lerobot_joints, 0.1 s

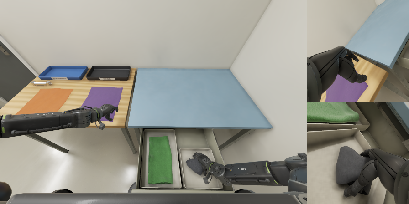R joints 36 58 -117 92 -40 -32 121, 273 -297 22, -8 -3 -100, 94 33 -8, 81, tips 13 -19 99, 18 97 100, 4 98 100, -11 98 98, -24 96 80. L joints 87 67 -125 116 8 -25 80, 485 232 288, 19 -9 -98, -88 42 -21, 30, tips 12 -10 105, 13 -69 105, 6 -37 63, -8 -34 55, -18 -33 50. Torso joints 782. Base. Head 0 50. Camera 130 0 833, 64 0 -77, 0 -100 0
{"right_j1.pos": 36.4, "right_j2.pos": 57.9, "right_j3.pos": -117.2, "right_j4.pos": 91.9, "right_j5.pos": -40.1, "right_j6.pos": -31.7, "right_j7.pos": 120.8, "right_grip.pos": 100, "right_thumb_x.pos": 12.7, "right_thumb_y.pos": -18.5, "right_thumb_z.pos": 98.9, "right_index_x.pos": 17.8, "right_index_y.pos": 96.7, "right_index_z.pos": 99.7, "right_middle_x.pos": 3.6, "right_middle_y.pos": 97.6, "right_middle_z.pos": 100.4, "right_ring_x.pos": -10.5, "right_ring_y.pos": 98.2, "right_ring_z.pos": 97.7, "right_little_x.pos": -24.2, "right_little_y.pos": 95.6, "right_little_z.pos": 80.1, "left_j1.pos": 87.3, "left_j2.pos": 67.1, "left_j3.pos": -124.8, "left_j4.pos": 116.5, "left_j5.pos": 8.5, "left_j6.pos": -25.3, "left_j7.pos": 80.1, "left_grip.pos": 38, "left_thumb_x.pos": 12.3, "left_thumb_y.pos": -9.8, "left_thumb_z.pos": 104.5, "left_index_x.pos": 12.6, "left_index_y.pos": -69.0, "left_index_z.pos": 105.3, "left_middle_x.pos": 5.6, "left_middle_y.pos": -36.6, "left_middle_z.pos": 62.6, "left_ring_x.pos": -8.3, "left_ring_y.pos": -34.0, "left_ring_z.pos": 55.1, "left_little_x.pos": -18.1, "left_little_y.pos": -32.7, "left_little_z.pos": 49.8, "t1.pos": 781.6, "forward.pos": 0.0, "left.pos": 0.0, "turn_left.pos": 0.0, "pan.pos": 0.0, "tilt.pos": 50.1}

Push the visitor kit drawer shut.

{"right_j1.pos": 37.4, "right_j2.pos": 59.1, "right_j3.pos": -117.7, "right_j4.pos": 93.9, "right_j5.pos": -38.8, "right_j6.pos": -32.0, "right_j7.pos": 119.2, "right_grip.pos": 100, "right_thumb_x.pos": 12.5, "right_thumb_y.pos": -18.6, "right_thumb_z.pos": 98.9, "right_index_x.pos": 17.5, "right_index_y.pos": 96.4, "right_index_z.pos": 99.6, "right_middle_x.pos": 3.6, "right_middle_y.pos": 97.7, "right_middle_z.pos": 100.4, "right_ring_x.pos": -10.4, "right_ring_y.pos": 98.4, "right_ring_z.pos": 97.0, "right_little_x.pos": -24.1, "right_little_y.pos": 95.7, "right_little_z.pos": 80.3, "left_j1.pos": 87.3, "left_j2.pos": 67.1, "left_j3.pos": -124.8, "left_j4.pos": 116.5, "left_j5.pos": 8.4, "left_j6.pos": -25.3, "left_j7.pos": 80.1, "left_grip.pos": 38, "left_thumb_x.pos": 12.3, "left_thumb_y.pos": -10.0, "left_thumb_z.pos": 104.5, "left_index_x.pos": 12.7, "left_index_y.pos": -69.4, "left_index_z.pos": 105.1, "left_middle_x.pos": 5.6, "left_middle_y.pos": -36.6, "left_middle_z.pos": 62.7, "left_ring_x.pos": -8.3, "left_ring_y.pos": -34.1, "left_ring_z.pos": 55.3, "left_little_x.pos": -17.7, "left_little_y.pos": -32.8, "left_little_z.pos": 49.0, "t1.pos": 781.7, "forward.pos": -0.1, "left.pos": 0.0, "turn_left.pos": 0.0, "pan.pos": 0.0, "tilt.pos": 50.1}
